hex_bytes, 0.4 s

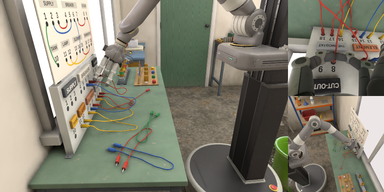R -226 310 952, -53 84 -11, 9 -7 -99, 0, tips 0 -13 156, 30 120 161, 0 8 157, -30 114 166. Camera 479, -2 41 91, 100 4 0

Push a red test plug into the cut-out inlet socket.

78B7F8842800800800FFF8008387E78007DF81E80079E7D78007F7806
